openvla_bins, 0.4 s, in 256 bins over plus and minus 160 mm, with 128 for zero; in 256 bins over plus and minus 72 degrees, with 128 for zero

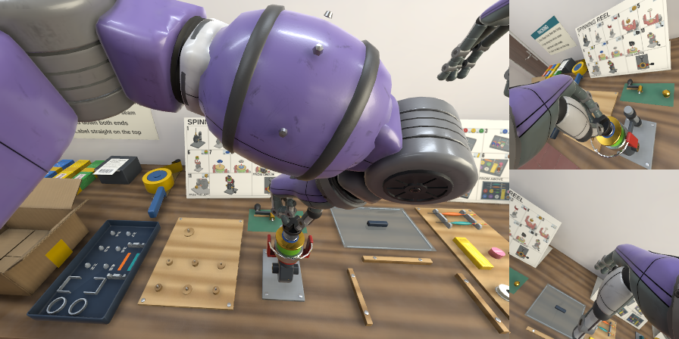R 347 -142 307, 0 82 57, 5 -57 82, 96, tips 15 -12 123, 21 106 124, 4 106 125, -13 107 122. L 70 91 351, -2 81 59, 66 45 -60, 7, tips 16 -36 124, 24 -58 125, 7 -57 125, -10 -43 56. Base. Head 3 34. Camera 515, 0 -83 -56

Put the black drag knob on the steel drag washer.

128 128 128 128 128 128 255 128 128 128 128 128 128 128 128 128 128 128 128 128 135 133 128 128 127 0 128 128 128 128 128 128 128 128 128 128 128 128 128 128 128 128 128
